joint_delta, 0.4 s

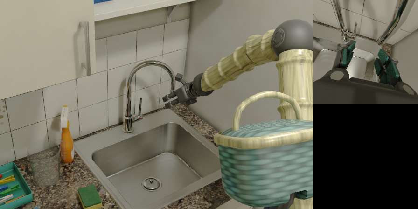R joints 144 24 -7 99 -67 4 43, 896 -475 381, 71 0 -70, 0 -100 0, 64. Torso joints 705. Camera -195 451 1313, 66 -50 -56, -58 -81 5

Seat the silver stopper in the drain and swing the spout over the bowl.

R537510492479410486605500
